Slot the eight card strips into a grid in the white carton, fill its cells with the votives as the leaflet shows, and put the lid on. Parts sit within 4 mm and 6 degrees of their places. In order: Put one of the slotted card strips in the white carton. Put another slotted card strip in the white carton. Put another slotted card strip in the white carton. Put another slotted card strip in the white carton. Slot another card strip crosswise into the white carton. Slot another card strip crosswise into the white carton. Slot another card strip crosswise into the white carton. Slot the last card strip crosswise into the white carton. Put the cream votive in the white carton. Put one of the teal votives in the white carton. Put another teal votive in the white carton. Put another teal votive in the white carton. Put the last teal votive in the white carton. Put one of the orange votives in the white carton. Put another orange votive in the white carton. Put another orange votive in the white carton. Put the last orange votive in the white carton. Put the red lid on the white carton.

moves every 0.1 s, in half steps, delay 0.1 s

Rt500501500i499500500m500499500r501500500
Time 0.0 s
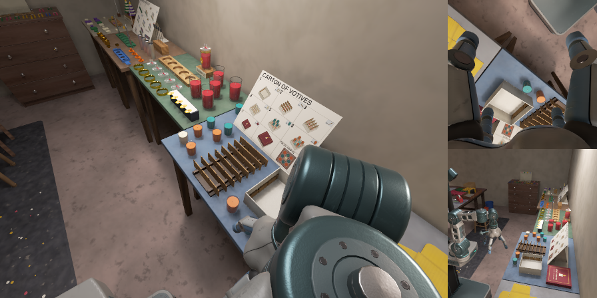C547 R525599270500600500445500584161t500407658i593500658m500593658r407500658e474543222

R493500498t500512500i488500500m500488500r512500500e488500503
R479500495e483500494
R454500492t500511499i489500499m500489499r511500499e489500466
R430500485t500511499i490500499m500490499r510500499e484500444
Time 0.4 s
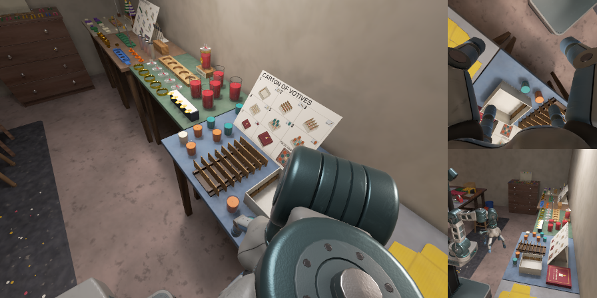C547 R521599269500600500445500584145t500418658i582500658m500582658r418500658e472543222

R408502480t500512500i489500500m500489500r511500500e476500434
R396504483t500512500i488500500m500488500r512500500e478500429
R392506482t500513500i488500500m500488500r512500500e485500430
R391510479t500512500i488500500m500488500r512500500e486500437
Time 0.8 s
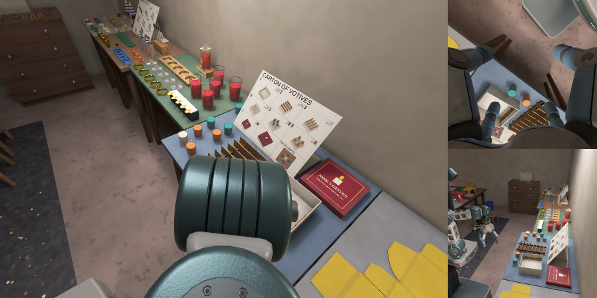C547 R502597266501600500446501584118t500433657i569500658m500569658r431500658e467543209

R393512480t500512500i488500500m500488500r512500500e486502448
R401512483t500512500i488500500m500488500r512500500e483500457
R422510488t500512500i488500500m500488500r512500500e485498472
R447510491t500512500i488500500m500488500r512500500e487498484
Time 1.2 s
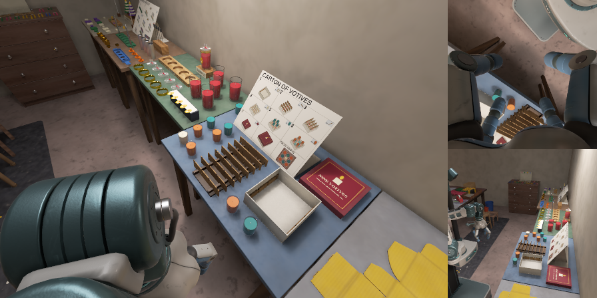C547 R481598262501600500446501584087t500449657i555500658m500555658r445500658e464543197

R473510496t500512500i488500500m500488500r512500500e493500492
R489510500t500512500i488500500m500488500r512500500
Rt500512500i487500500m500487500r512500500
Rt500512500i487500500m500487500r513500500
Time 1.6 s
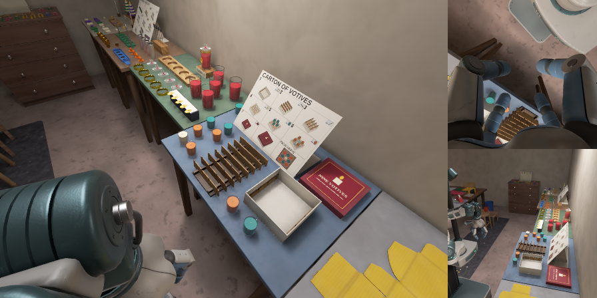C547 R475598262500600500445500584057t500465658i541500658m500541658r459500658e462543195

Rt500512500i487500500m500487500r513500500
Rt500505500i487500500m500487500r513500500
Rt500504500i494500500m500494500r506500500
Ri495500500m500495500r506500500 B500500501
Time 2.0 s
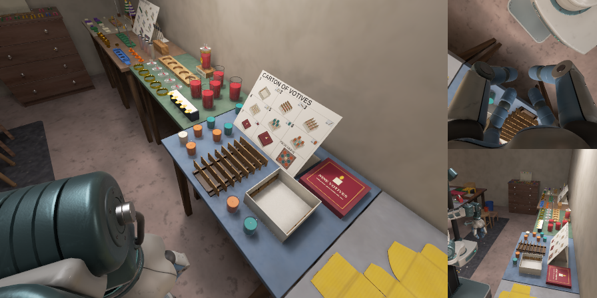C547 R475599262500600500445500584030t500476658i525500658m500525658r475500658e462543195

Rt500508497i491500496m500491496r509500496 B500500508
Rt500502499i497500499m500497499r503500499 B500500520
Rt500499500 B500500534
Ri502500502m500502502r498500502 B500500545
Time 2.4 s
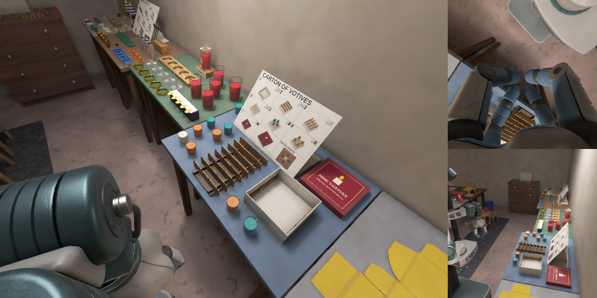C547 R473599264500600500442500582020t500481656i519500656m500519656r481500656e463543196

Rt500498501 B500500555
B500500563
B500500570
B500500574
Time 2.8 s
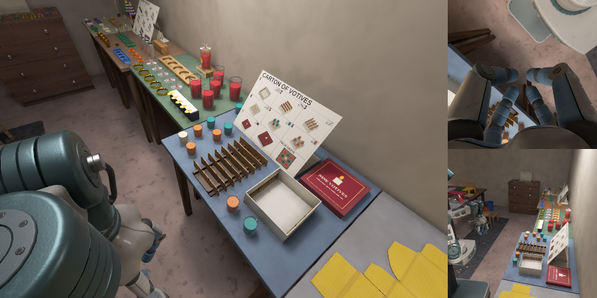C547 R464599273500600500429500570024t500478657i521500658m500521658r479500658e465543203

R498500501 B500500575
B500500574
B500500572
B500500566
